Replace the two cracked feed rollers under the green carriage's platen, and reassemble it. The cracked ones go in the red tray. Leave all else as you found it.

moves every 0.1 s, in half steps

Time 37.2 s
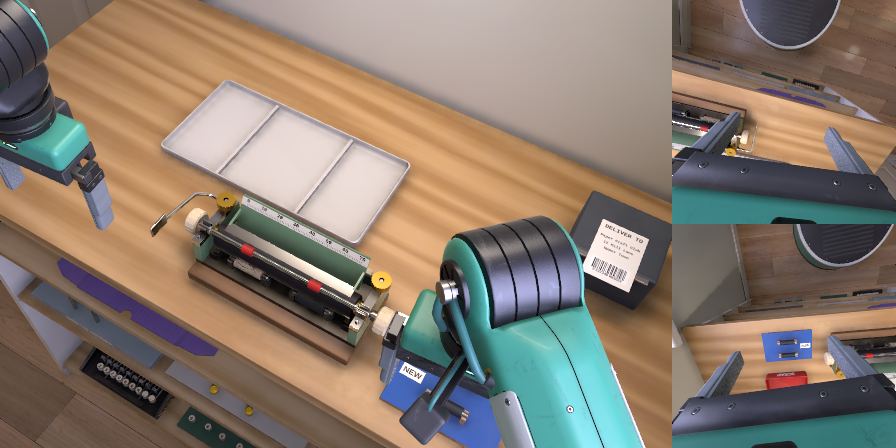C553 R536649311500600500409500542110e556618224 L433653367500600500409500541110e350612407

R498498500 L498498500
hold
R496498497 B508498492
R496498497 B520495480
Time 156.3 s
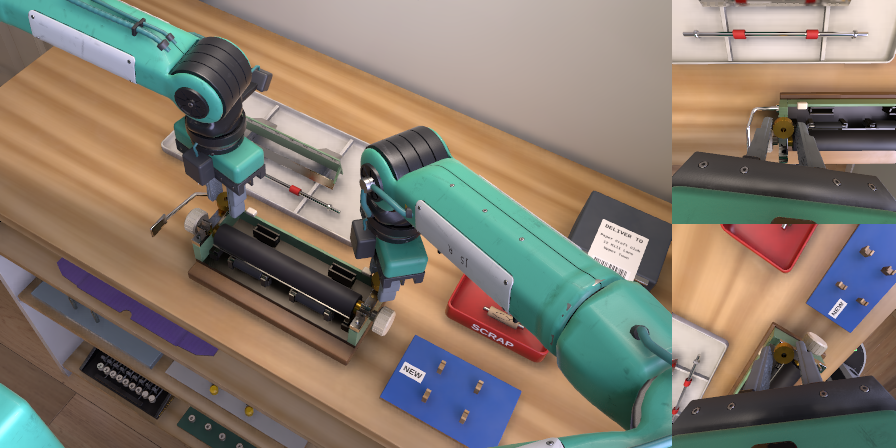C553 R525683363500600500532500405031e565601283 L474683392500600500583500444031e386615421

R498498498500386500500 L498498500500386500500
R498498500500386500500e501508504 L498498498500386500500
R498498500502386500500 L498500498500386502500
R498498500502386500500 L498498500500384502500e506490497
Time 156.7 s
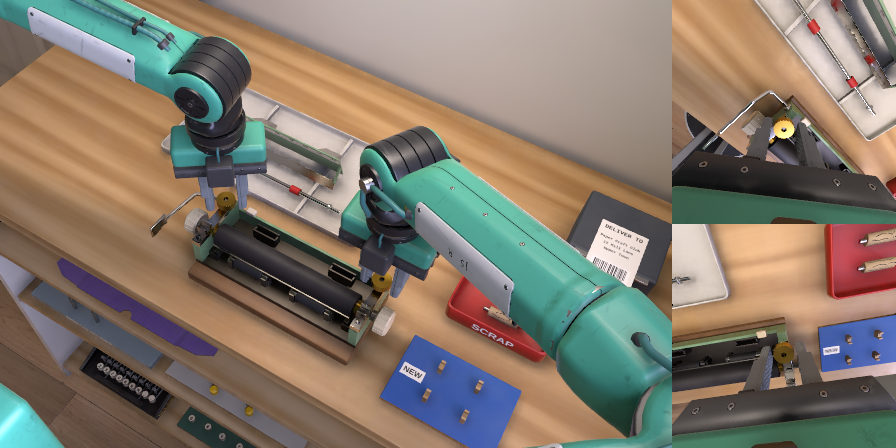C553 R525682363500600500591500459031e566603283 L474683392500600500597500524031e386613421

R498498498500386500500e502508500 L496498499500384500500
R498498500500386500500 L498498500500386500500
R496498499500386500500 L498498500500386500500e502492498
R496498499500386500500 L498498500500386500500
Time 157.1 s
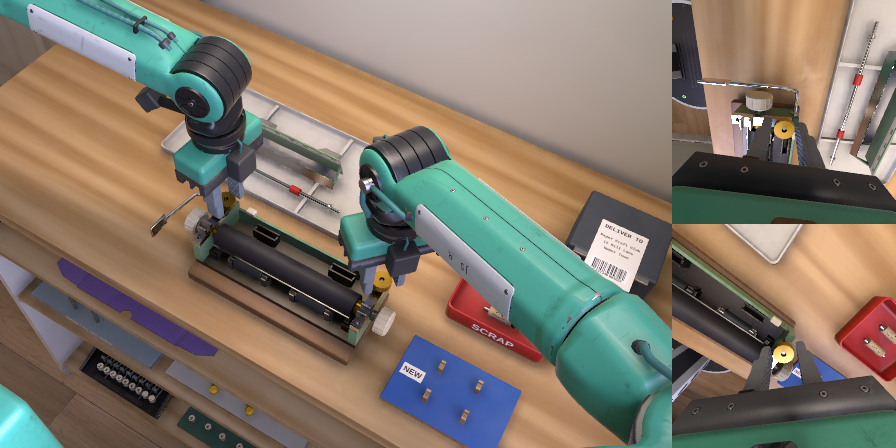C553 R526682363500600500595500530031e566605282 L474683392500600500556500583031e387610420

R498498500500384500500e502506502 L496498497500386500500e504486497
R498498500502386502500 L496498497500386502500
R498498498502386502500e502506502 L498498500500386500500e505486495
R498498498500386500500 L498500500500386500500
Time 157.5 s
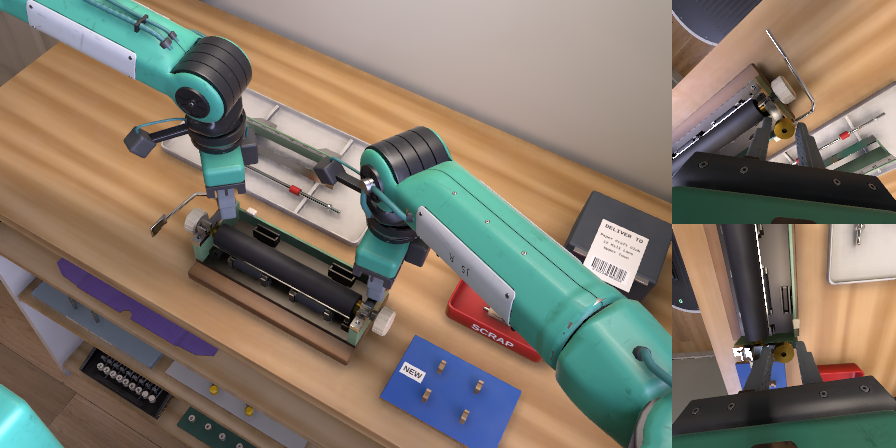C553 R526683363500600500532500595031e566607282 L474683392500600500466500594031e387607420

R498498500500384500500 L498498500500384500500
R496498499500384500500e501508504 L498498498500384500500e505486495
R498498500502386500500 L498498498500386500500
R498498498502386500500 L496498499500386500500e505484495
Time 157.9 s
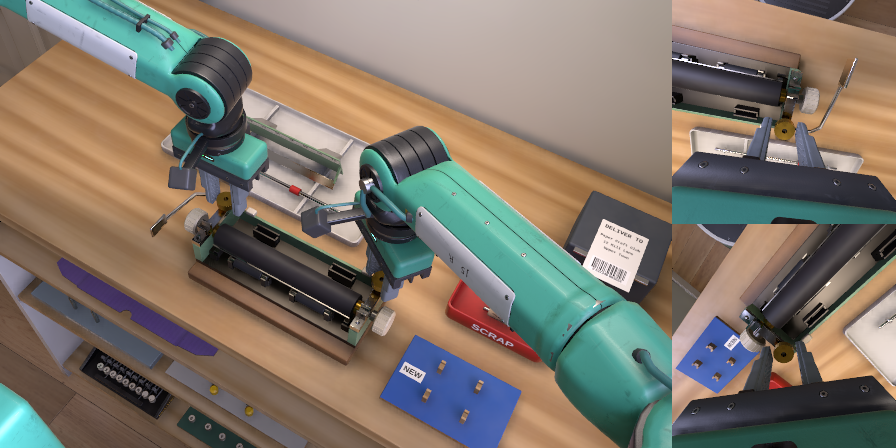C553 R525683363500600500450500587031e567608282 L474683392500600500407500537031e388604419

R498498498500388500500 L496498499500386500500
R498498500500386500500e499502506 L498498500500386500500e505484495
R498498500500386500500 L498498500500388500500
R496496499500386500500 L498498500500386500500e507480493
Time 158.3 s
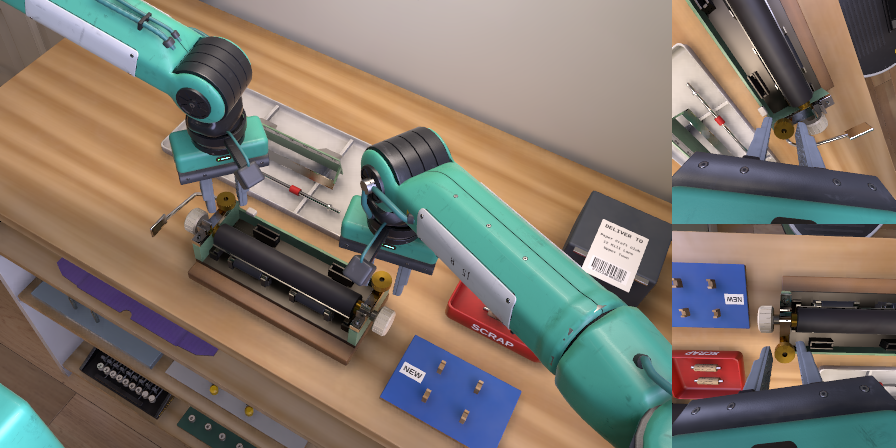C553 R526683363500600500405500531031e567609281 L474683392500600500406500466031e388600417

R496498499502394500500 L496498497500394500500
R498498500502432500500 L496498499500432500500
R498498498500474500500
L498498500500496500500
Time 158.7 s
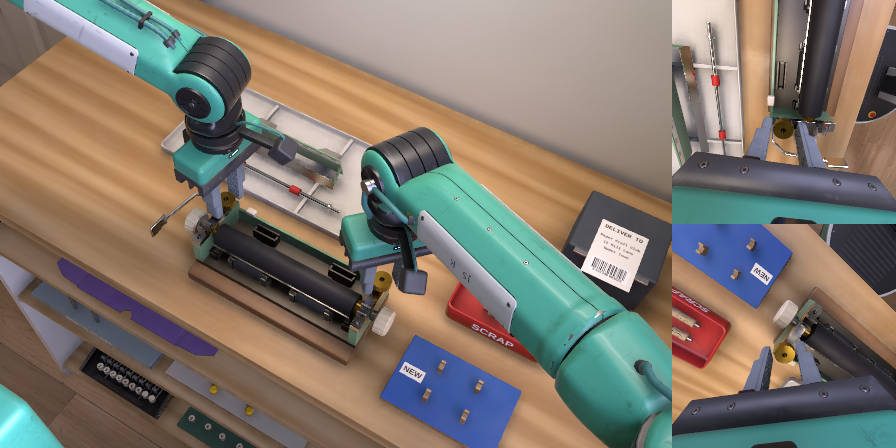C553 R526683363500600500404500471031e567611281 L474683392500600500443500418031e389597417

R496498499500500498469 L498498500500500500469
hold
hold
hold
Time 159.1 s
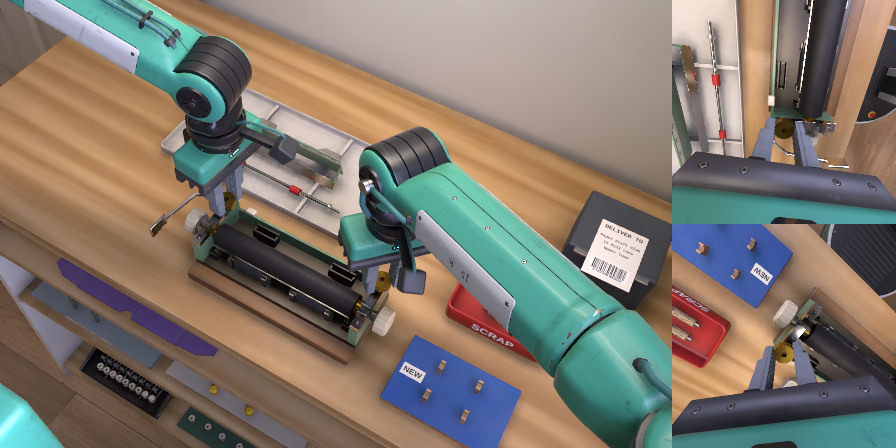C553 R525683363500600500404500470024e567611281 L474683392500600500443500418023e389597417

R498498500500508500500 L498498498500508500500
R498498500500546500500e497494506 L498498498500546500500
R498498500500588500500 L498498498500590498500e497518506
R498498500500610500500 L498498498500612498500
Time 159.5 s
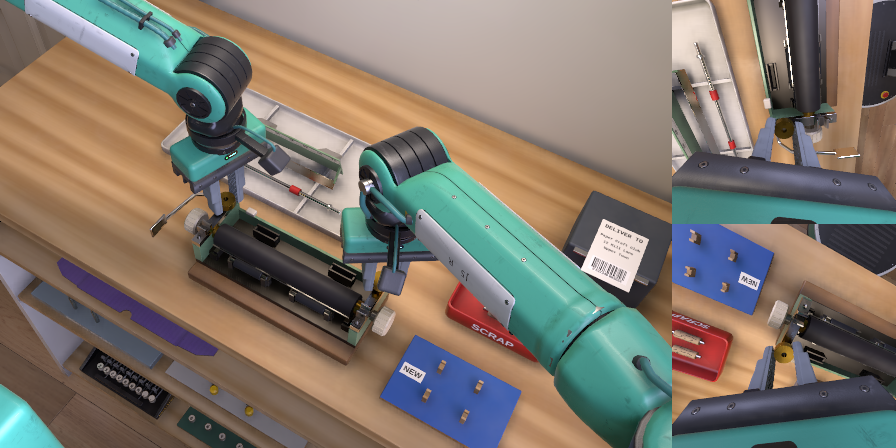C553 R525683363500600500400500492024e567609281 L474683392500600500426500432023e389599417

R498498500500614500500 L498498498500614500500e497522508
R498498500498616500500 L498498498498614500500
R498498500498616500500e497492508 L498498498498616500500e497520506
R498498500500614500500 L498498498498616500500
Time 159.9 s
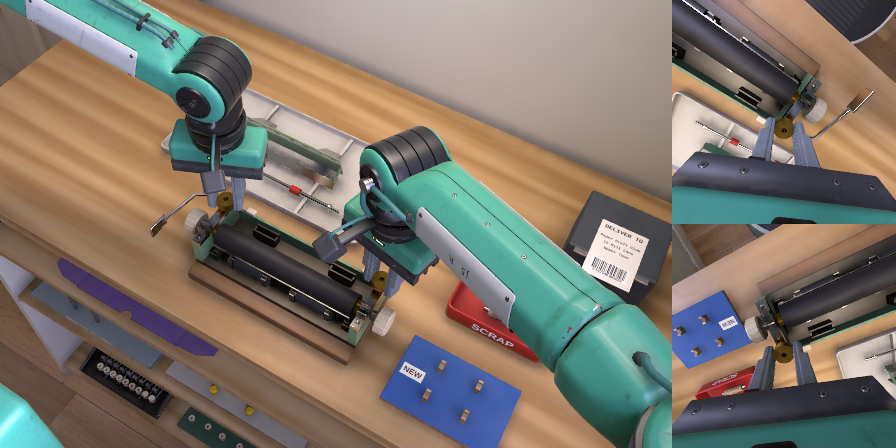C553 R525683363500600500427500569024e567608282 L474683392500600500400500509023e388603418

R498498500500614498500 L496498497500616498500
R498498500500614498500e497492506 L498498498500614498500e499516504
R498498498500614498500 L496498497500614500500
R498498498498614498500 L498498498498614500500
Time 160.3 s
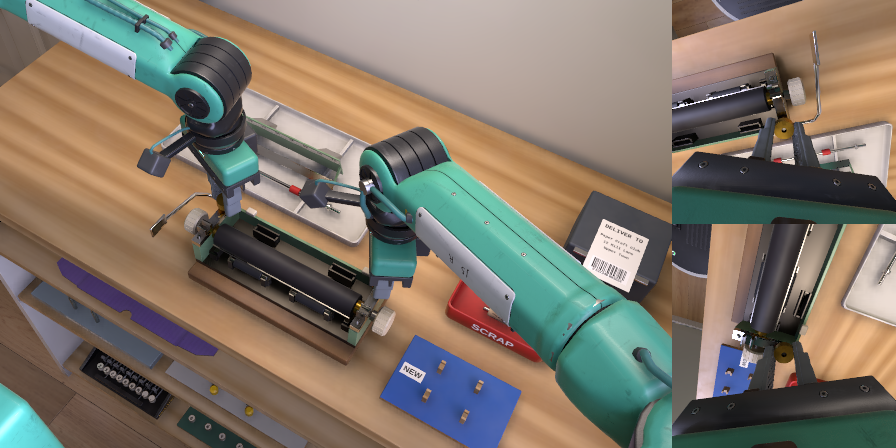C553 R525683363500600500513500599024e567607282 L474683392500600500449500586023e387607419

R498498498498614500500e497492506 L496498497498614500500e499518504
R498498498498614500500 L496498497500614500500
R498498498498616500500 L496498497500614498500
R498498498498614500500e497492508 L498498498500614498500e498514502
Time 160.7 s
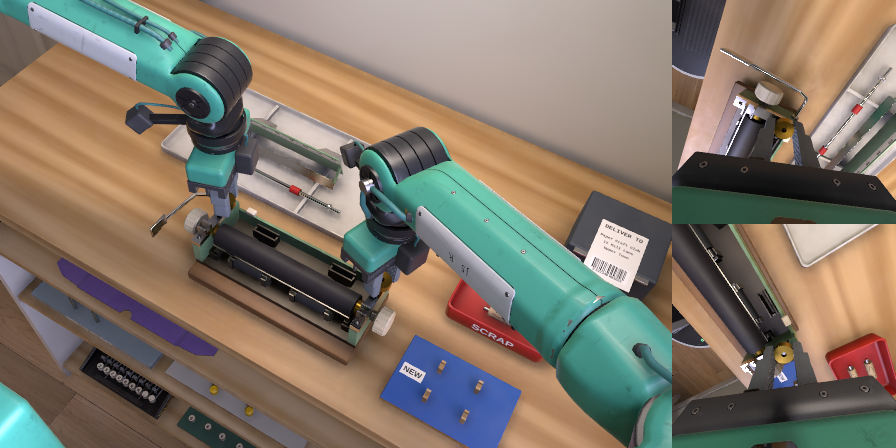C553 R525683363500600500582500557024e566606282 L474683392500600500529500596023e387610420

R498498498498614500500 L498498498500614500500
R498498498498614500500 L498498498500614500500
R498498498498614500500e497490508 L498498498500614500500e500512500
R498498498498614500500 L498498498498614500500
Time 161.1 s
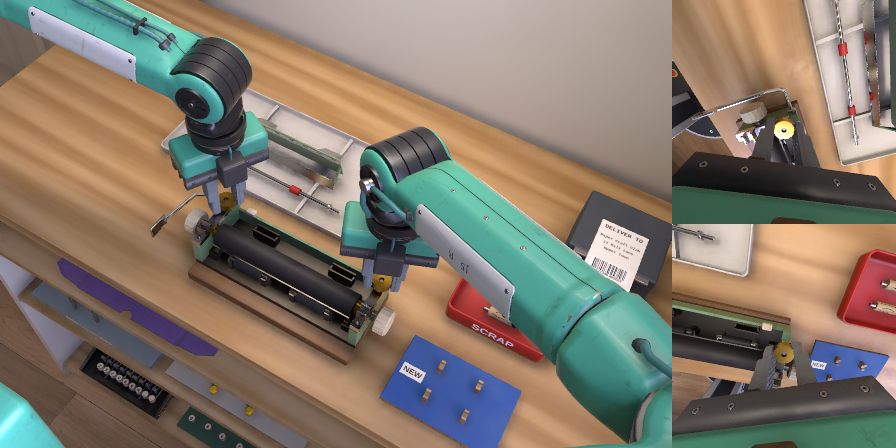C553 R525683363500600500598500478023e566604282 L474683392500600500590500543023e387612420

R498498498498616500500 L498498498498616500500e500514502
R498498498498614498500 L498498498500614500500
R498498498500614498500e495488507 L498498498500614498500e500510502
R498498498500614498500 L498498498498614498500
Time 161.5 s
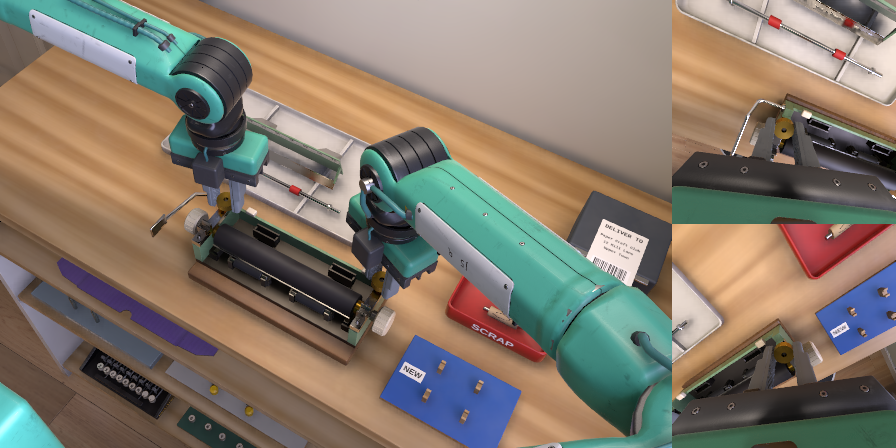C553 R525683363500600500558500418023e565602283 L474683392500600500596500471023e386614421

R498498498498614500500 L498498498498616498500e498512502
R498498498498614500500 L498498498498614498500
R498498498498614500500e495486509 L498498498500614498500e500508498
R498498498498614498500 L498498498500614498500
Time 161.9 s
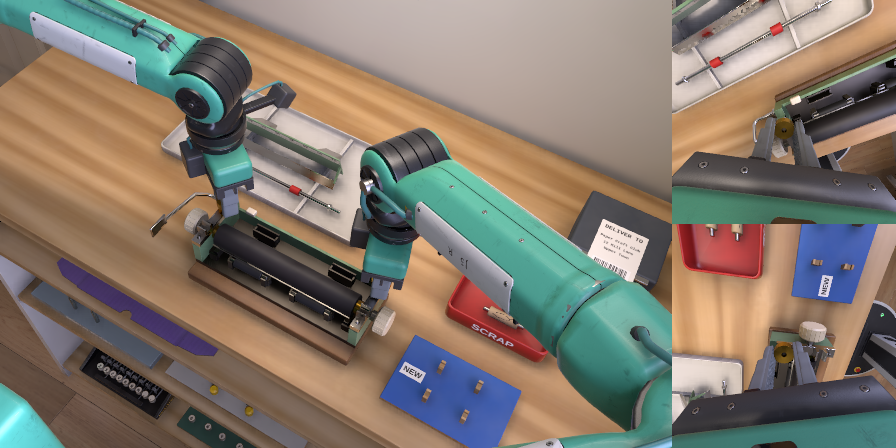C553 R525683363500600501478500402023e565599283 L474683392500600500543500410023e386616421

R498498498498608498500 L498498498498608498500
R498498498498568500500 L498498498498568500500
hold
R498498498500504500500
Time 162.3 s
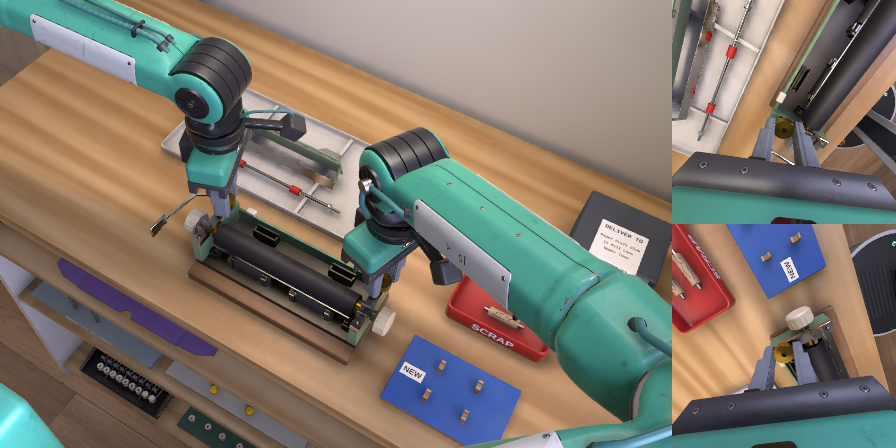C553 R525683363500600500426500433023e564598283 L474683392500600500482500402023e386618421

hold
hold
R498498500500500500510 L498498498500500500510
R498498500500500500508 L498498498500500500508
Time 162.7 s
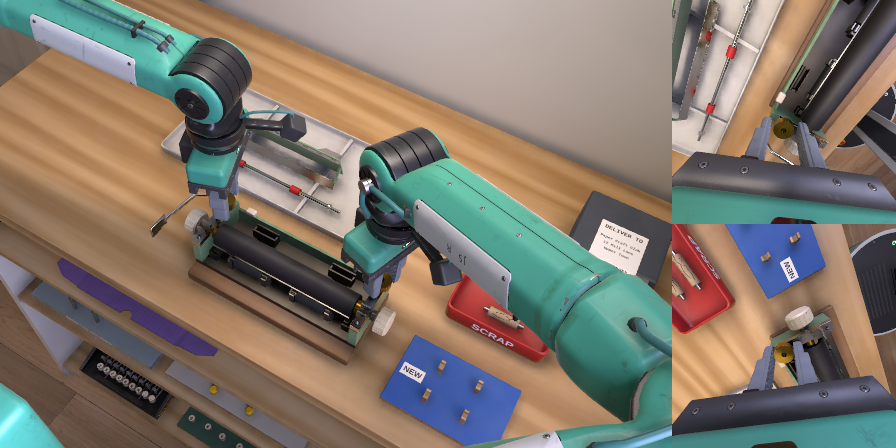C553 R526683363500600500425500433032e564598283 L474683392500600501482501402033e386617421

hold
hold
R496498499500492500500 L498498500498492500500e500498500
R496498497500454500500 L498498500500454500500e500496500
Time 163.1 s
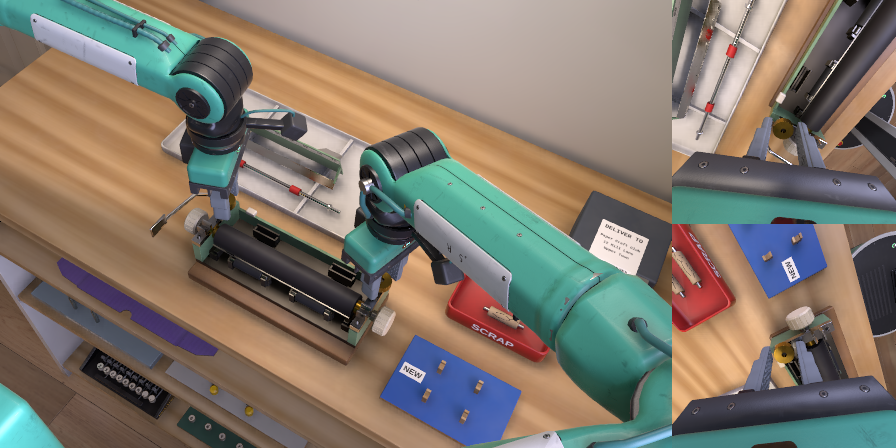C553 R525683363500600500429500429031e564598283 L474683392500600500488500401031e386617421

R498498498500412500500 L498498500500412500500
R498498500500390500500e502510502 L498500498500390500500e502494500
R498498500500386500500 L498498500500386500500
R498498500502384500500 L496498499500386500500e502490498
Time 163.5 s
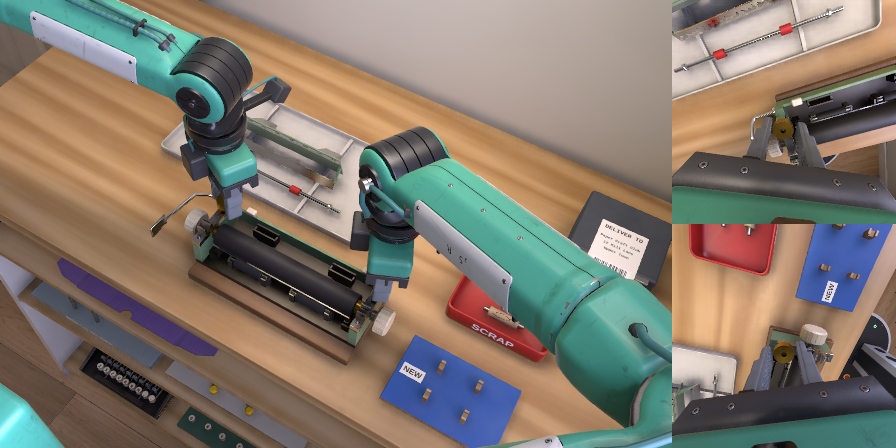C553 R525683363500600500500500400031e565600283 L474683392500600500562500421031e386616421

R498498498502386500500 L496498499500386500500
R498496500502386500500e502508502 L498498498500386500500
R498498498500386500500 L498498498500386500500
R498498500500386500500 L498498500500386502500e502490498
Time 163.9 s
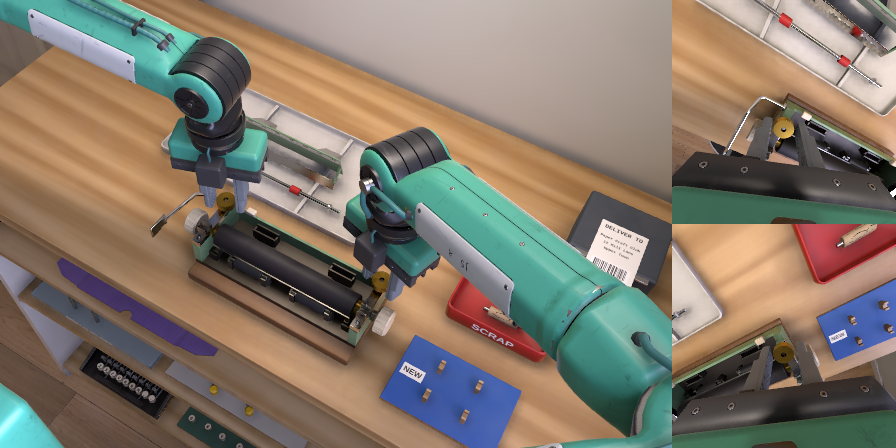C553 R526683363500600500575500433031e565602283 L474683392500600500600499493031e386614421

R498498500500386500500 L496498499500386502500
R498498500502386500500e499504504 L498498500500386502500
R496498497502386500500 L496498499502386500500
R496498499500386500500 L498498500502386500500e506490497
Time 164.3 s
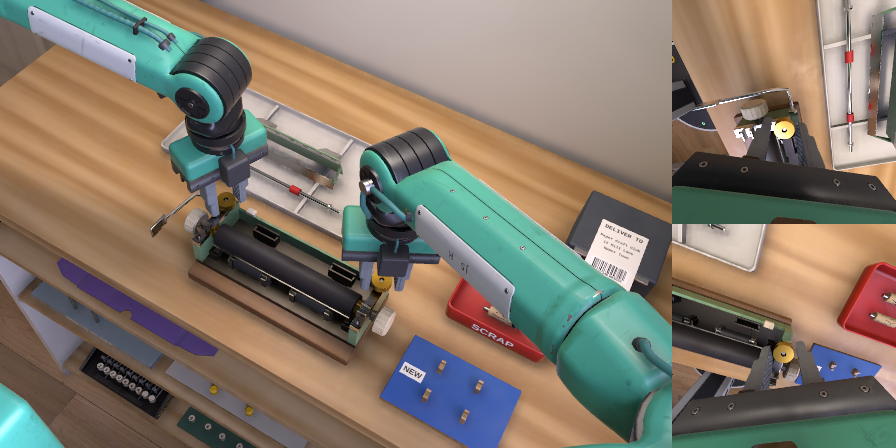C553 R525683363500600500599500511031e566604282 L474683392500600500572500569031e386612421

R498498500500386500500 L498498498500384500500
R498498500500386500500 L498498500500386500500e504488497
R498498498500384500500 L496500499500386500500
R496498497502386500500e502506502 L496498497500386500500e505486495
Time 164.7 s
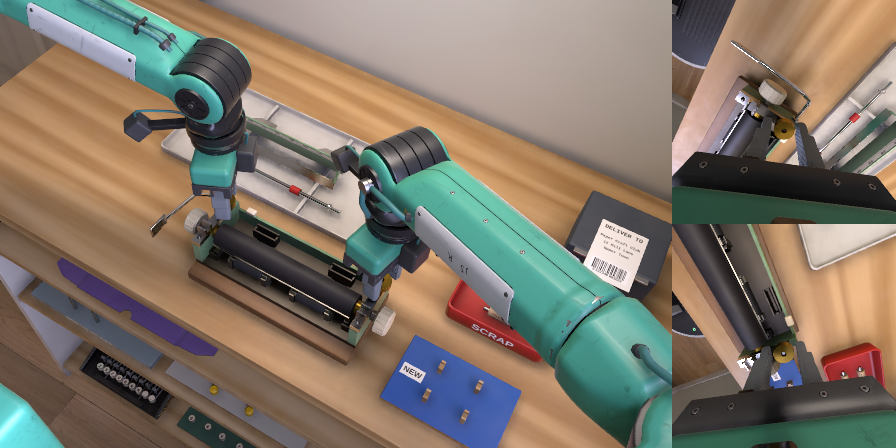C553 R525683363500600500559500581031e566606282 L474683392500600500497500600031e387609420

R498498500502386502500 L498498498500386500500
R498498500500386500500 L498498500500386500500
R498498498500386500500e499506504 L498500500500386500500e504488497
R498498500500386500500 L498498500500386500500
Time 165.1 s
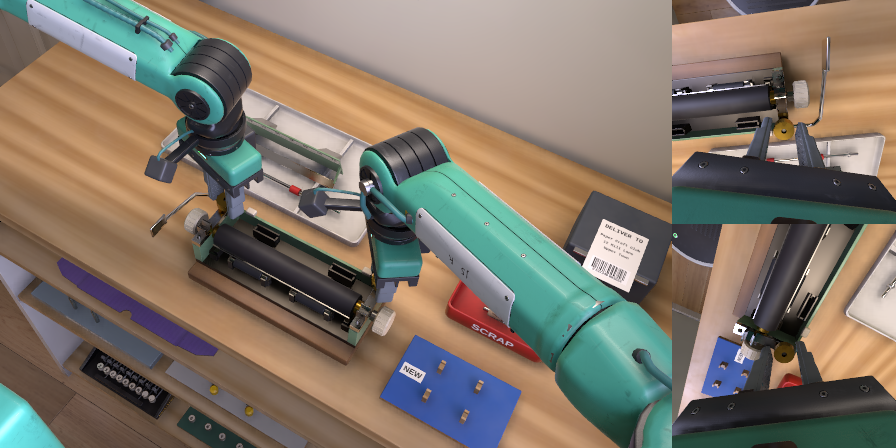C553 R526683363500600500479500598031e567608282 L474683392500600500424500564031e387606419

R498496500500386500500 L498496498500386500500e503484496
R498498500500386500500 L496498499500386500500
R498498498500386500500e502506502 L496498499500386500500e505484495
R498498498500386500500 L498498500500386500500
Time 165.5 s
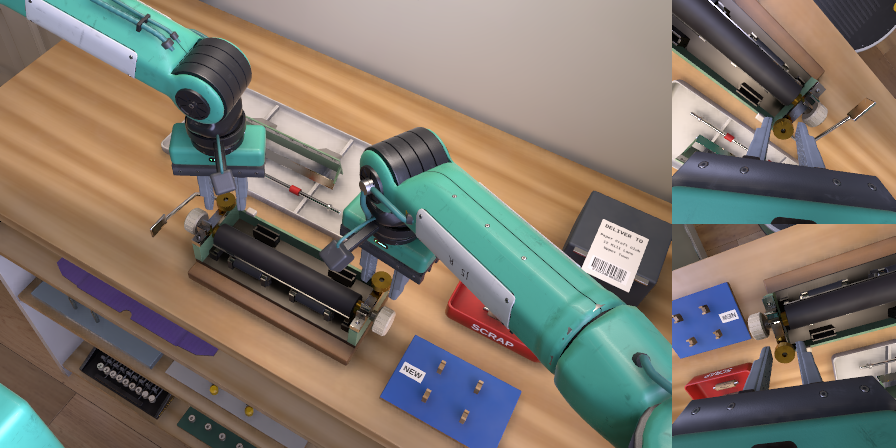C553 R526683363500600500419500559031e567609282 L474683392500600500400500497031e388603418

R496496499502386500500 L498498500500386500500e505482495
R496498499502386500500 L498498500500386500500
R498500500500394500500e499504506 L498498500500392500500
R498500500500432500500 L496498497500430500500
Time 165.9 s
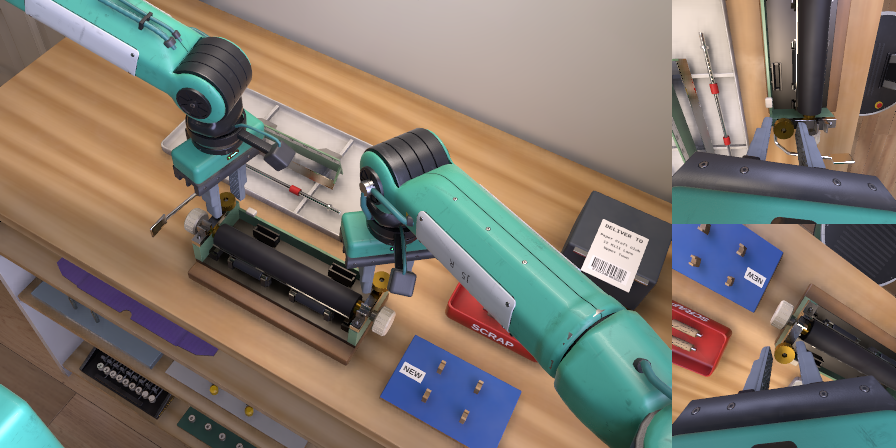C553 R526683363500600500403500476031e567610281 L474683392500600500439500421031e389599417

R496496499500474500500 L496498499
hold
R498498500500500500469 L498498500500500500469
hold
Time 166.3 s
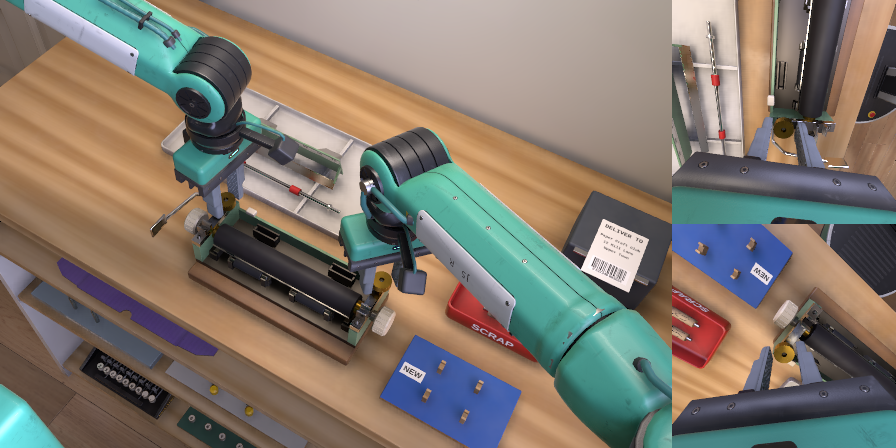C553 R525683363500600500404500471031e567610281 L474683392500600500443500418030e389598417

hold
hold
R498498500500508498500 L498500498500508500500
R498498500500546498500 L498500498500548498500e500508502
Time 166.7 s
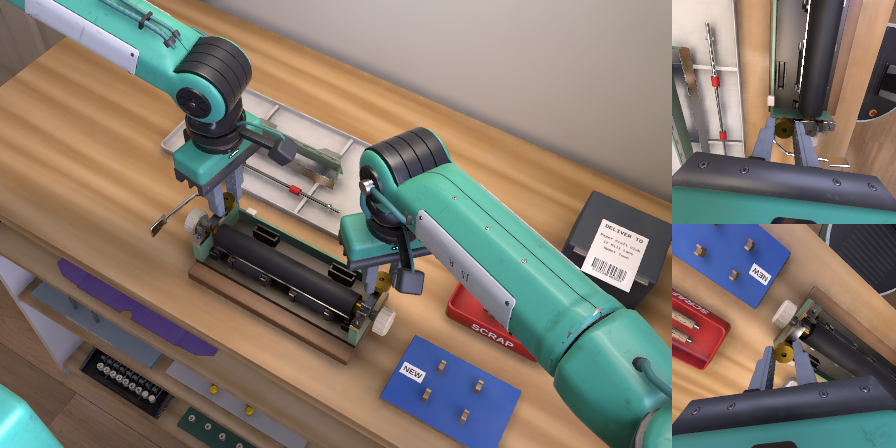C553 R525683363500600500403500476024e567610281 L474683392500600500438500421023e389599417

R498498500500588500500 L498500498500590498500
R498498500500610500500e497494506 L498500498500610500500
R498498500498614500500 L498500498500614500500
R498498500498614500500 L498500498498614500500e499522506
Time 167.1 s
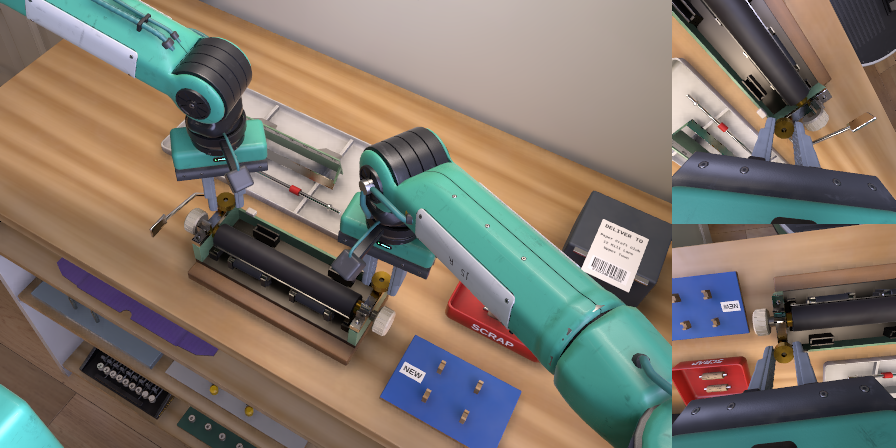C553 R525683363500600500410500543024e567609282 L474683392500600501402500478023e388602418

R498498500500614498500 L498500498498614500500
R498498500500614498500e497492504 L496500497498614500500e497520506
R498498498500616498500 L496500497498616498500
R498498498498614500500e497492506 L496500497498614498500e497518504
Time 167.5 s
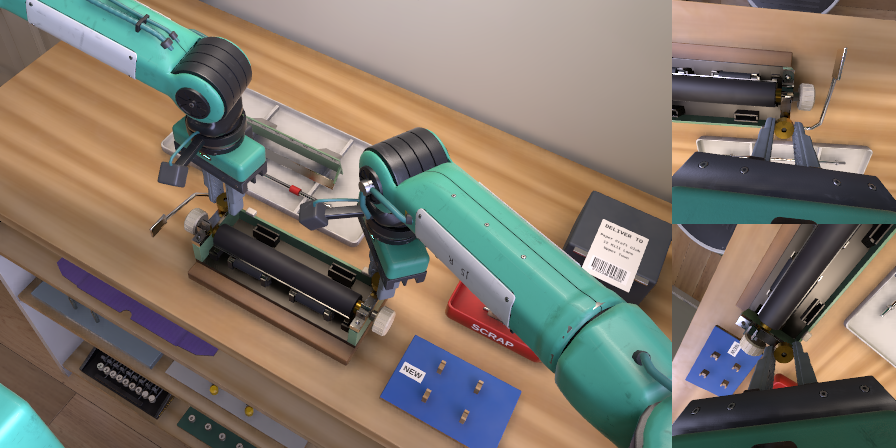C553 R525683363500600500482500598024e567608282 L474683392500600500425500566023e387606419

R498498498498614500500 L496500497500614500500
R500498498498614498500 L496500497500614500500
R500498498498614498500e497492508 L496500497500614500500e499518504
R498498498498616498500 L496500497500616500500
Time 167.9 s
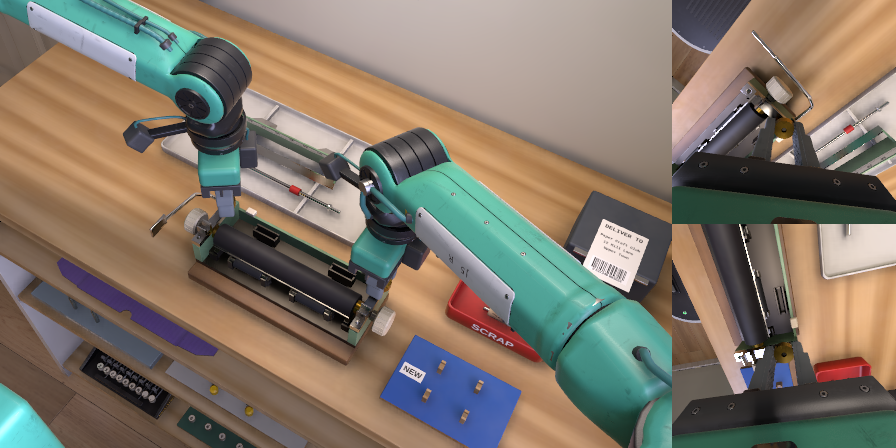C553 R525683363500600500551500586024e566607282 L474683392500600500488500599023e387609420

R498498498498616500500e497490508 L496500497498616500500e500516502
R498498498498614500500 L496500497498614500500
R498498498498614500500 L496500497498614500500e500514502
R498498498498614500500 L496500497498614500500
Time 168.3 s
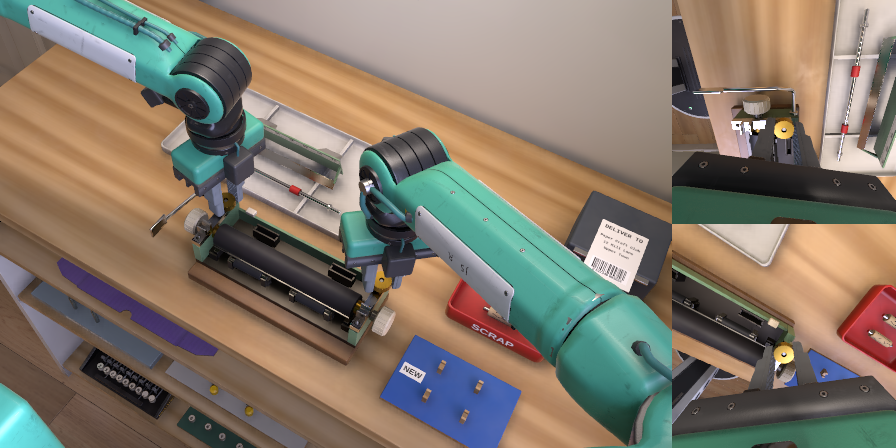C553 R525683363500600500598500519024e566605282 L474683392500600500566500575023e387611420

R498498498498614500500e495488509 L498500498500616500500
R498498498498614500500 L498500498500614500500
R498498498498616500500 L498498498500614500500e500512502
R498498498498614500500 L498498498498614500500
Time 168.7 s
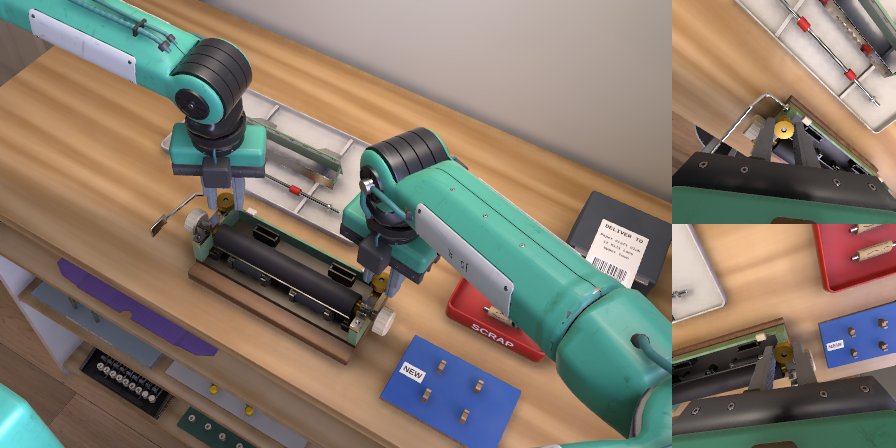C553 R525683363500600500573500432024e565603282 L474683392500600501600500491023e386614421

R498498498498614498500e495490507 L498498498498614500500e499510504
R498498498498614498500 L498498498498614498500
R498498498498614498500e495488507 L498500498500616498500e500508502
R498498498498614500500 L498500500500616498500
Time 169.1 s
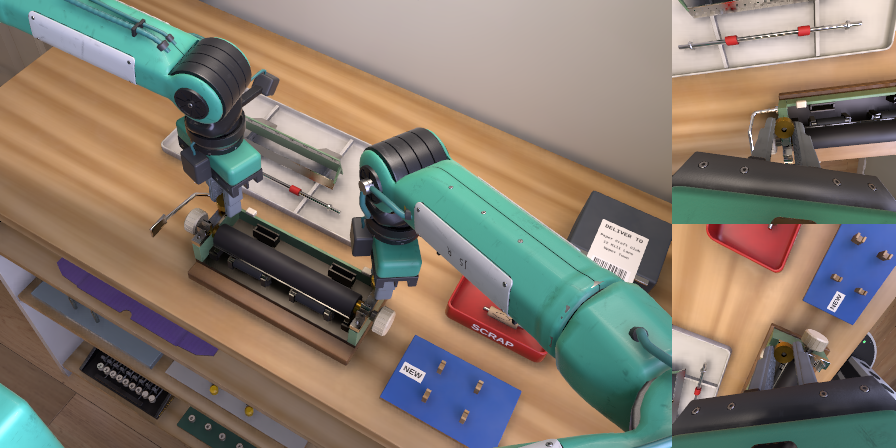C553 R525683363500600500509500400024e565601283 L473683392500600500569500428023e386615421

R498498498500616500500 L498500500500616498500
R498498498500616500500e495486507 L498498500500616500500e500510500
R498498498498610500500 L498498498500610500500
R496498497498570500500 L498498498500570500500
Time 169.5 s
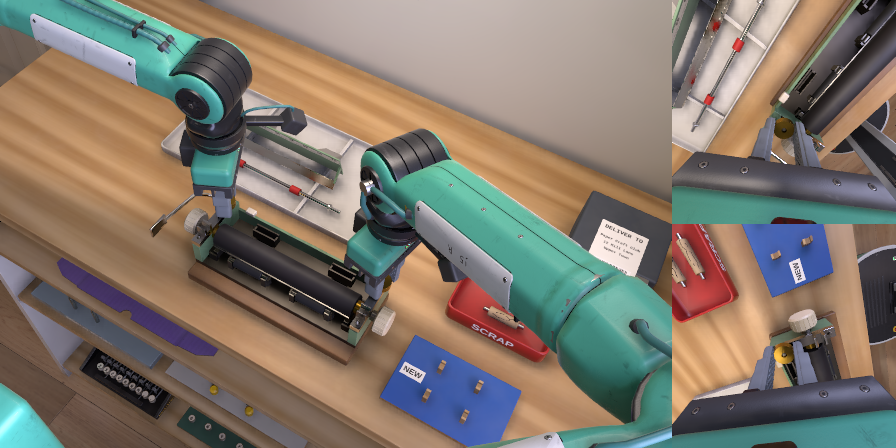C553 R526683363500600500434500425024e564598283 L474683392500600500495500400024e386617421

R498498500498528500500 L498498498498528500500
R498498500500506500500
hold
R498498500500500500510 L498498498500500498510
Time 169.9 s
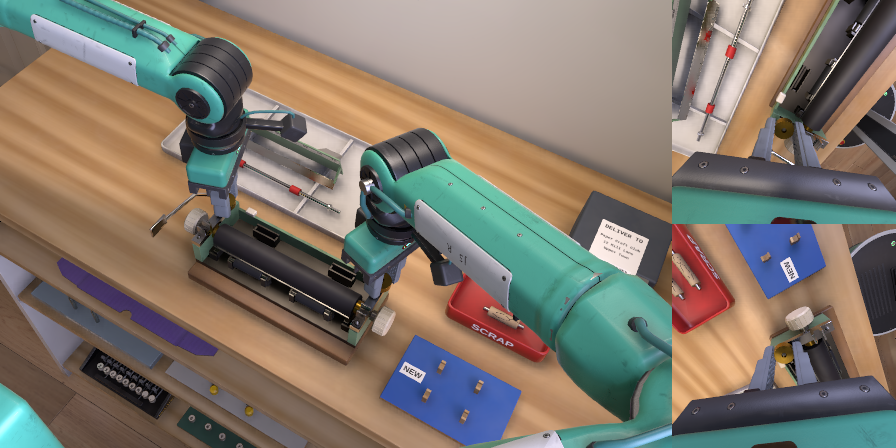C553 R526683363500600500426500433023e564598283 L474683392500600500482500402023e386618421

hold
hold
hold
R496494497 L498494500
R496470497 L498474500
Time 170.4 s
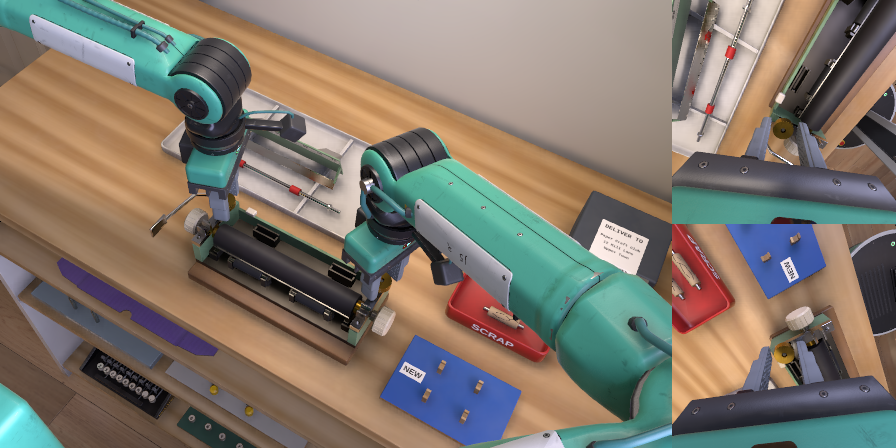C553 R525683363500600500426500433033e564598283 L474683392500600500482500402033e386618421

R501444496 L498452502500496500500e498474498
R517426478 L501450508500476500500e501468496
R534424456500500500537 L504464515500450500485
R553438438 L508482519500432500500
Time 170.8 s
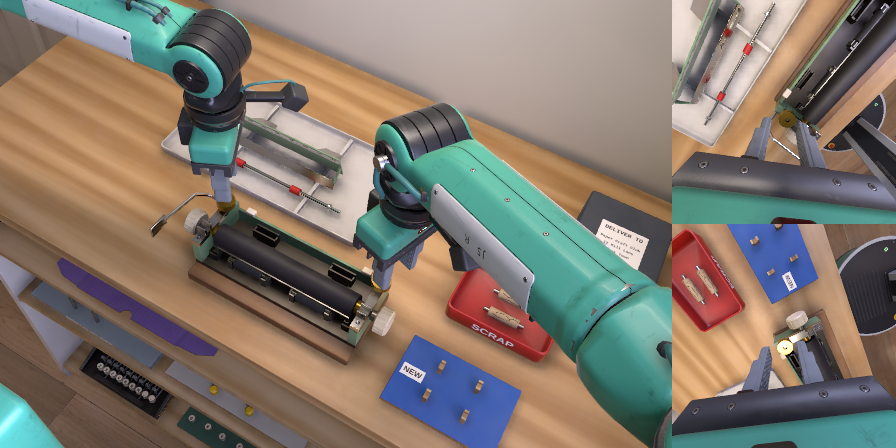C553 R529669358500600500426500433037e565595274 L474674394500600500500500400030e385612421

R562452428e511510403 L509494521500422500500
R565458424e507514402 L509504523500420502500
R562458426500500498500 L509506525500418502500
R551466438 L509504525500418500500e508496497
